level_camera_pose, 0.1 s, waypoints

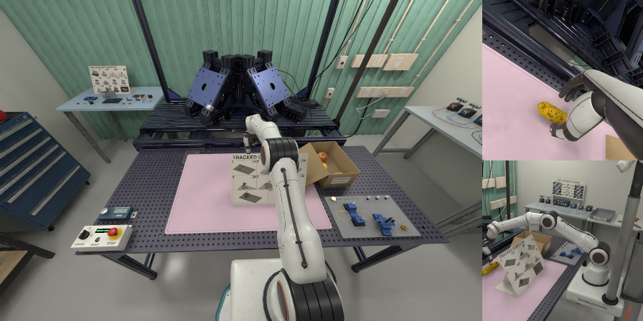R 47 742 836, 0 98 -18, -2 18 98, 72, tips 21 20 176, 33 113 178, 9 113 178, -14 57 94, -30 55 85. Base. Camera 848, 0 71 71, 100 0 0
R512686459500598482498518598072t500500500i500500500m500500500r500500500l500500500 B500500500

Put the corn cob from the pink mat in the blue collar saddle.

R512689459499599484498516599072m500501500
